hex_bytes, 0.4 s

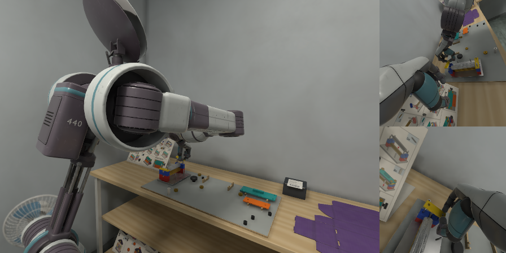R -23 434 1312, -2 100 3, 62 -1 79, 6, tips 25 38 134, 27 73 135, 9 55 78. L -261 304 1375, 0 100 1, -100 0 4, 40, tips 22 -28 153, 30 -88 155, 6 -88 154. Camera 550, 1 14 99, 100 -4 0

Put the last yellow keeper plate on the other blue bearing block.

7FC8077D085577875FFFF800800800800800800800800800801800800800800800A99800800800800800800800800800
